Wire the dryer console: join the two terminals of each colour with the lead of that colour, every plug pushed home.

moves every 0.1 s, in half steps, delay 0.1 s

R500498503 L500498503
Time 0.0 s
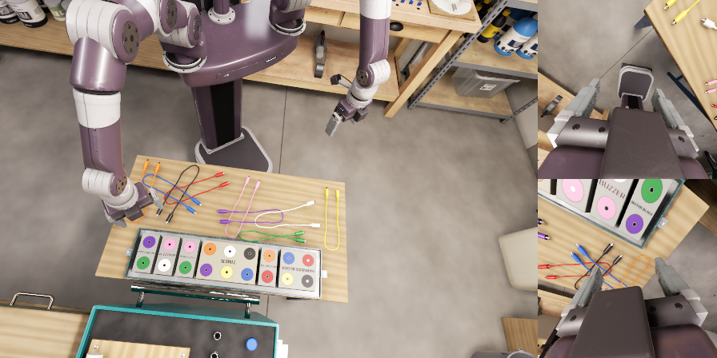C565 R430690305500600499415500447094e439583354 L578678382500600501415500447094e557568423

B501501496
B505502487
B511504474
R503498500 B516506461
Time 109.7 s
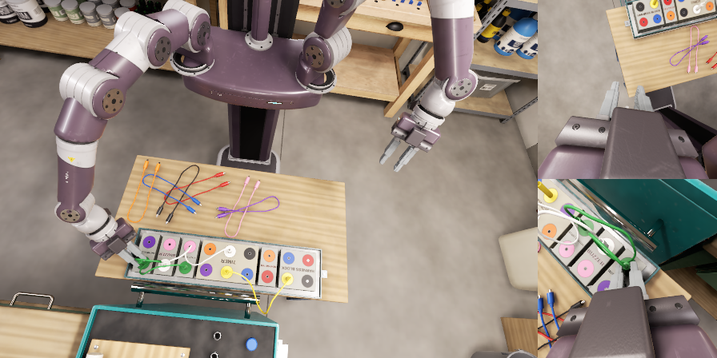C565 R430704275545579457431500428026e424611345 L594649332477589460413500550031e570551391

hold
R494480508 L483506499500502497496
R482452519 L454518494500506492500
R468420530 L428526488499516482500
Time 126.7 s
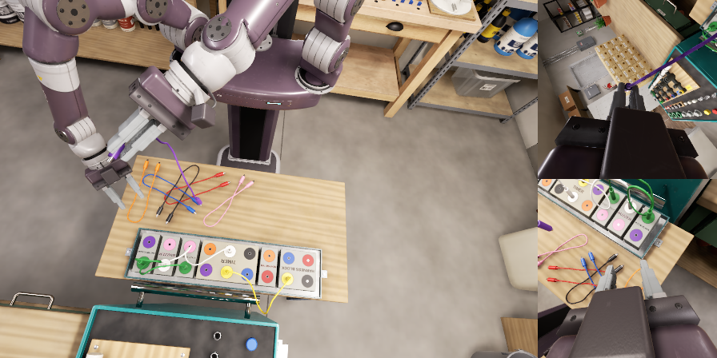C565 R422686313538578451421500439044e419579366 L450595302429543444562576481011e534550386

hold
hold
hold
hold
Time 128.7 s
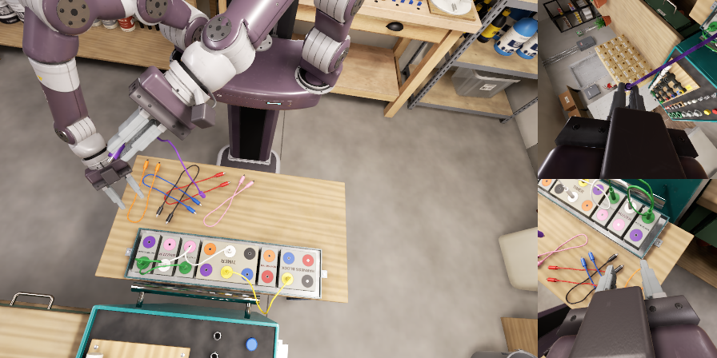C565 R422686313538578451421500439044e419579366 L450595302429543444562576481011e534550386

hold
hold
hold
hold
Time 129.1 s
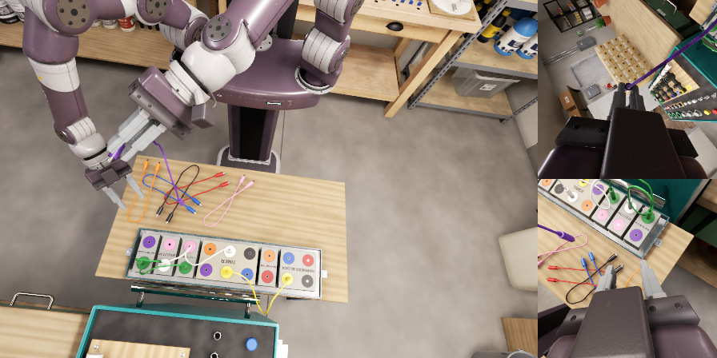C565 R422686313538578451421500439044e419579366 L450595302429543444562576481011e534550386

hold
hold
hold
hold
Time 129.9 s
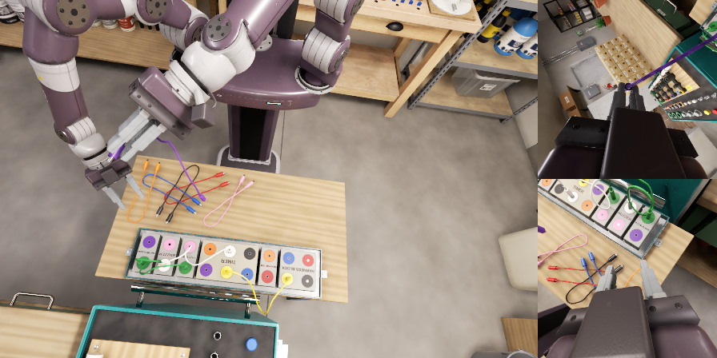C565 R422686313538578451421500439044e419579366 L450595302429543444562576481011e534550386

hold
hold
hold
hold
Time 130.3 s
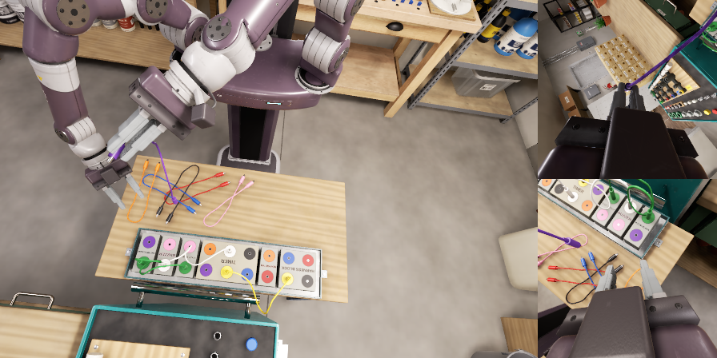C565 R422686313538578451421500439044e419579366 L450595302429543444562576481011e534550386

hold
hold
hold
hold
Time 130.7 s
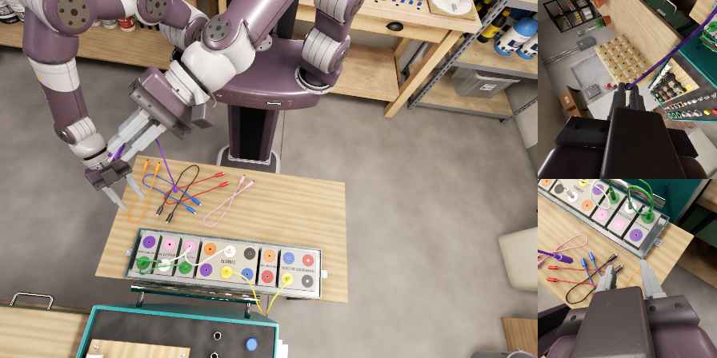C565 R422686313538578451421500439044e419579366 L450595302429543444562576481011e534550386

hold
hold
hold
hold
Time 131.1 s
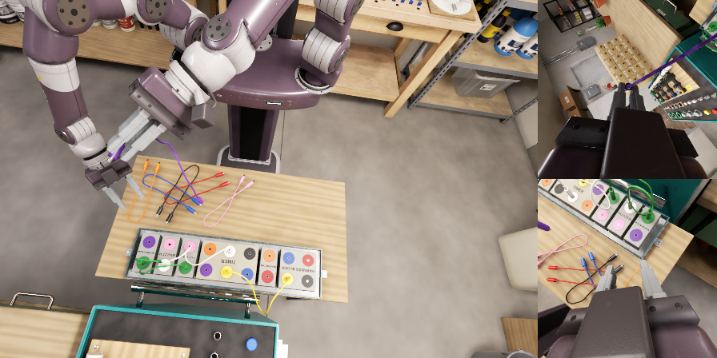C565 R422686313538578451421500439044e419579366 L450595302429543444562576481011e534550386

hold
hold
hold
hold
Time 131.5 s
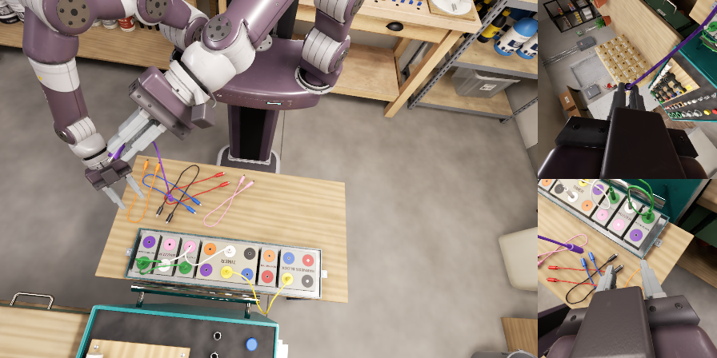C565 R422686313538578451421500439044e419579366 L450595302429543444562576481011e534550386

hold
hold
hold
hold
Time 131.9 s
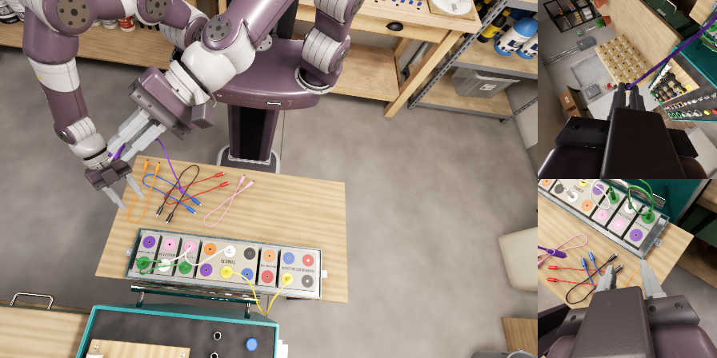C565 R422686313538578451421500439044e419579366 L450595302429543444562576481011e534550386

hold
hold
hold
hold
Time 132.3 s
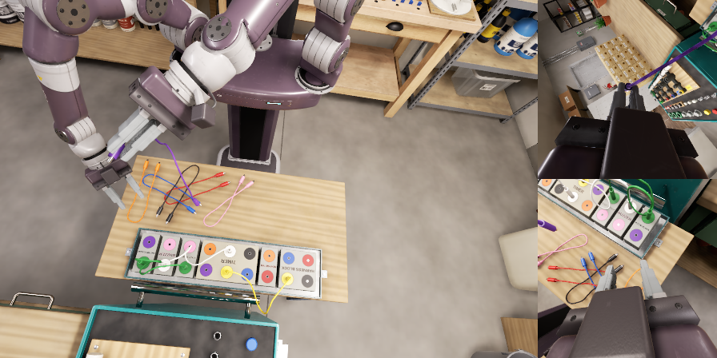C565 R422686313538578451421500439044e419579366 L450595302429543444562576481011e534550386

hold
hold
hold
hold
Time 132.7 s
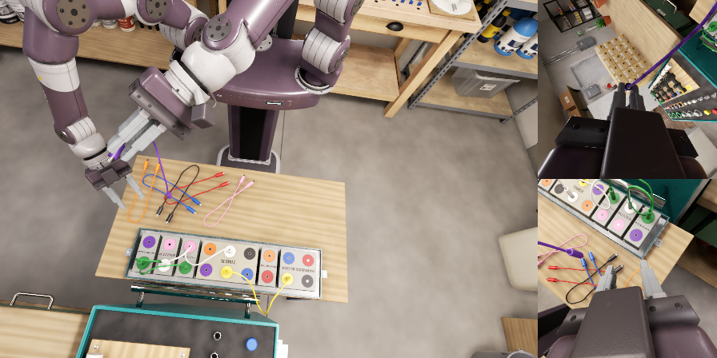C565 R422686313538578451421500439044e419579366 L450595302429543444562576481011e534550386

hold
hold
hold
hold
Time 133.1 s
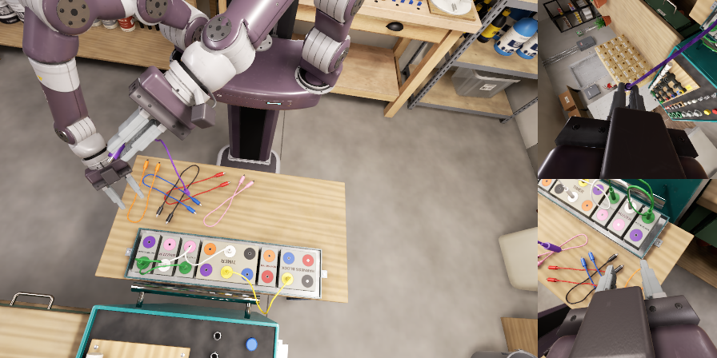C565 R422686313538578451421500439044e419579366 L450595302429543444562576481011e534550386

hold
hold
hold
hold
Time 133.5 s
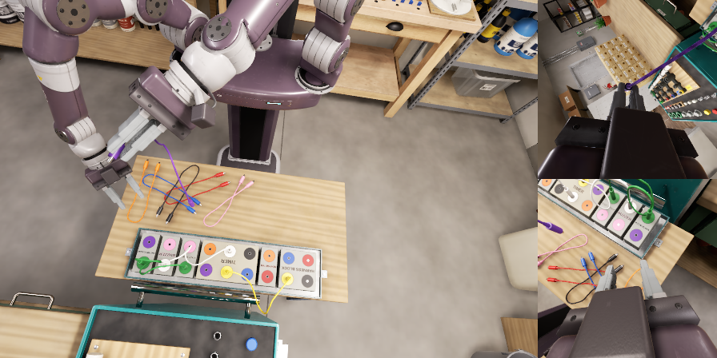C565 R422686313538578451421500439044e419579366 L450595302429543444562576481011e534550386

hold
hold
hold
hold
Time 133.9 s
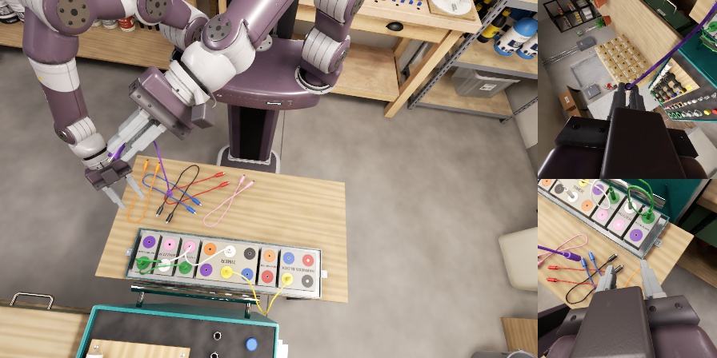C565 R422686313538578451421500439044e419579366 L450595302429543444562576481011e534550386

hold
hold
hold
hold
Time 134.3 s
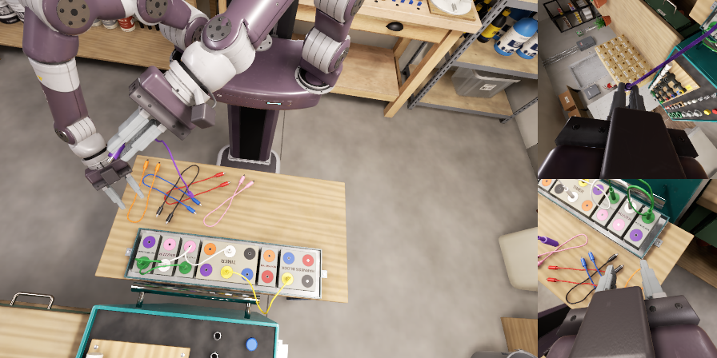C565 R422686313538578451421500439044e419579366 L450595302429543444562576481011e534550386

hold
hold
hold
hold
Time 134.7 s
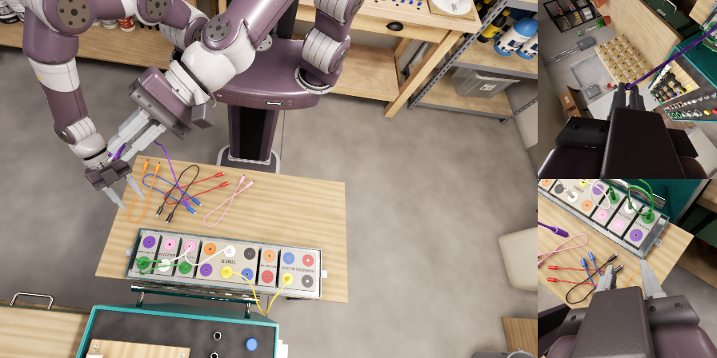C565 R422686313538578451421500439044e419579366 L450595302429543444562576481011e534550386

hold
hold
hold
hold
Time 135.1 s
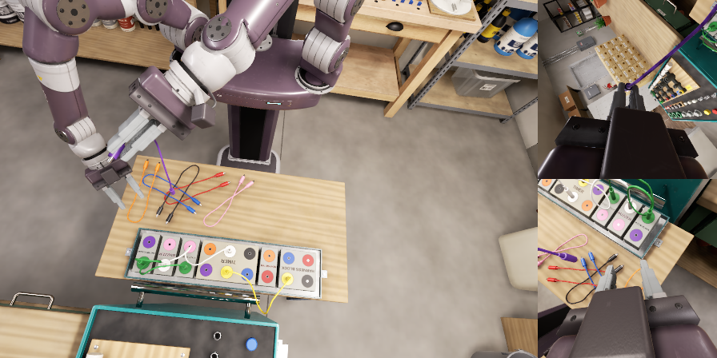C565 R422686313538578451421500439044e419579366 L450595302429543444562576481011e534550386

hold
hold
hold
hold
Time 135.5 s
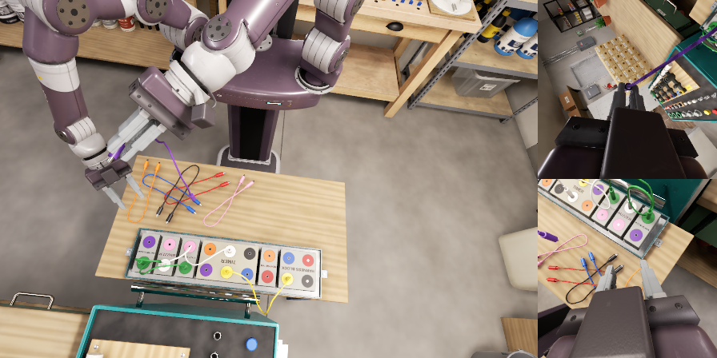C565 R422686313538578451421500439044e419579366 L450595302429543444562576481011e534550386

hold
hold
hold
hold
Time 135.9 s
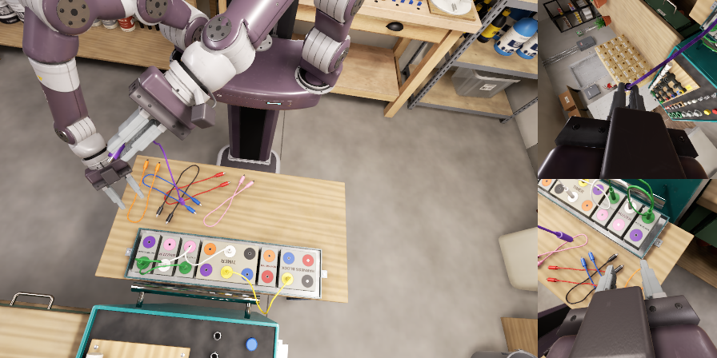C565 R422686313538578451421500439044e419579366 L450595302429543444562576481011e534550386

hold
hold
hold
hold
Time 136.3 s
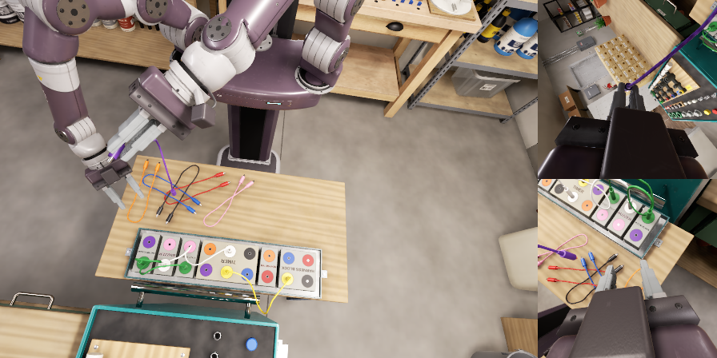C565 R422686313538578451421500439044e419579366 L450595302429543444562576481011e534550386

hold
hold
hold
hold
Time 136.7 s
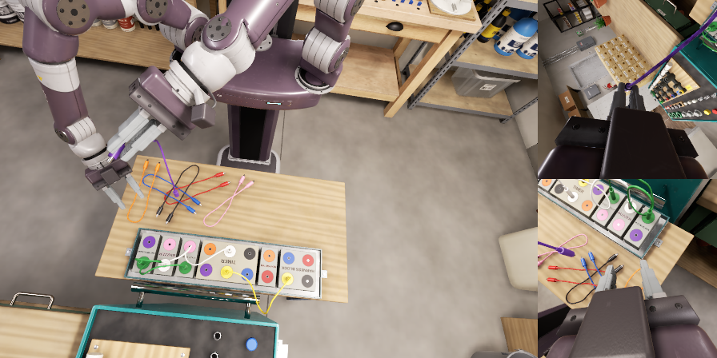C565 R422686313538578451421500439044e419579366 L450595302429543444562576481011e534550386

hold
hold
hold
hold
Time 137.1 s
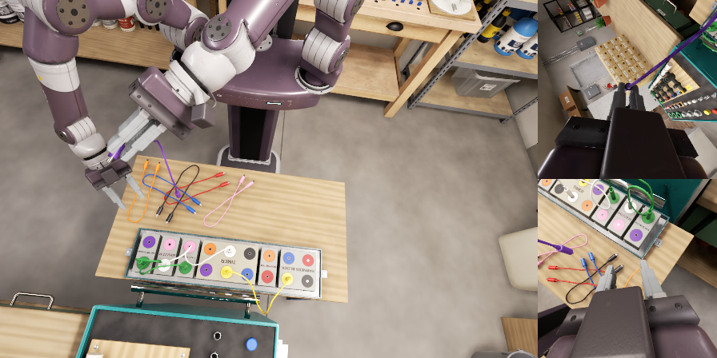C565 R422686313538578451421500439044e419579366 L450595302429543444562576481011e534550386

hold
hold
hold
hold
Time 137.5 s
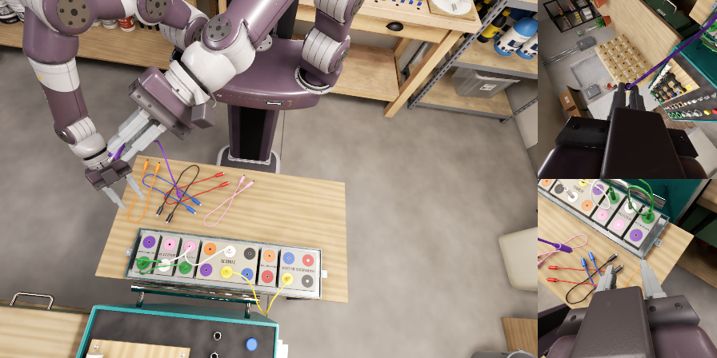C565 R422686313538578451421500439044e419579366 L450595302429543444562576481011e534550386

hold
hold
hold
hold
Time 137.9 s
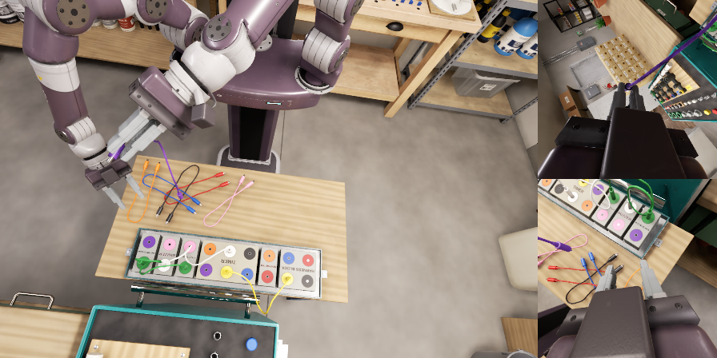C565 R422686313538578451421500439044e419579366 L450595302429543444562576481011e534550386

hold
hold
hold
hold
